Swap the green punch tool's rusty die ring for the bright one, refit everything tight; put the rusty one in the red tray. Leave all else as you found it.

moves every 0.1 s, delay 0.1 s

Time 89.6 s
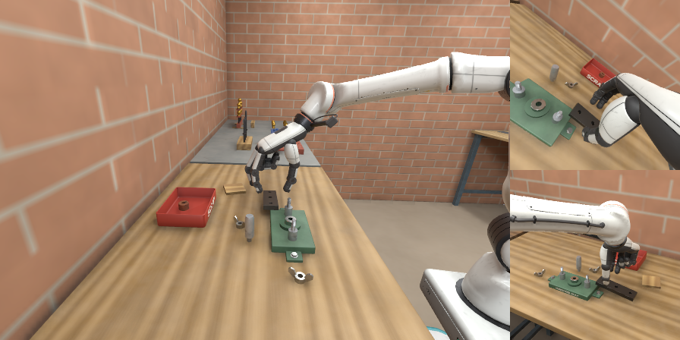C520 R514573419497600491400497495062t522524676i534608678m509608678r486557593l470556585e634495376

R498503510497505499500t499500500i500498500l500499500
R499500505499503500500t500501500m500499500
R500499501500501500500t500508499i500495499m500496499r499501498l500500498
Rt500502500i500499500m500499500r499500500l501500500
Rt500499500i500501500m500501500
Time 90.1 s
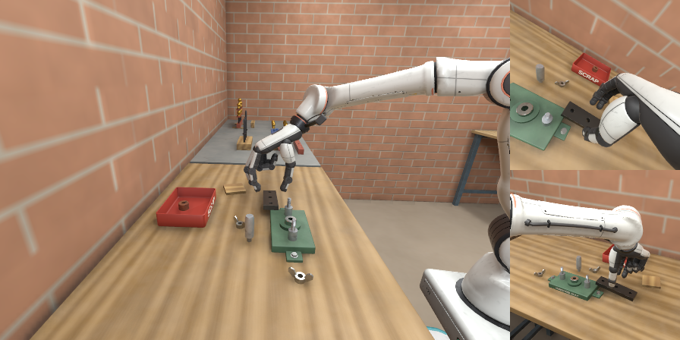C520 R513575424499599485400499504057t521527676i534605678m509606677r486557593l470555584e631497379

R501500500
R501505500
R502511501500499500500
R502515500
R501516500
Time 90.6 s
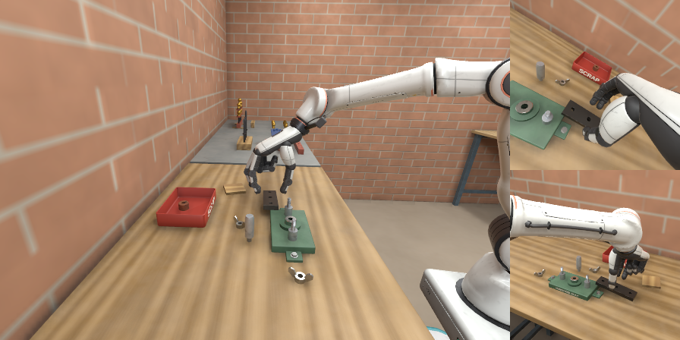C520 R513577424499599485400499503058t521527676i534606678m509606677r486557593l470555585e631497380

R501515500
R501512500
R501507500
hold
R501499499
